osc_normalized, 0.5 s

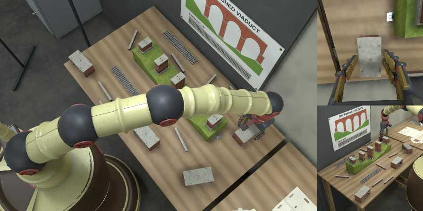R 741 -344 65, 0 0 -100, 6 100 0, 70. Base. Camera 223 -429 1298, 22 31 -93, 78 -63 -3

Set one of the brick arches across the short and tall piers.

[0.001, -0.001, -0.002, 0.000, 0.000, 0.000, 0.27, 0.000, 0.000, 0.000]
